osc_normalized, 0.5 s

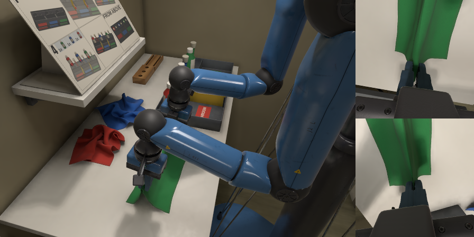R 381 -43 101, 11 -1 -99, 99 -8 11, 3. L 400 190 102, 11 -1 -99, -99 9 -11, 10. Base. Camera 213 625 704, 17 -77 -62, -97 -24 3

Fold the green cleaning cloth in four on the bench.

[0.089, -0.030, 0.226, -0.021, -0.156, -0.209, 0.89, 0.275, -0.069, 0.223, -0.025, -0.158, -0.203, 0.83, 0.000, 0.000, 0.000]
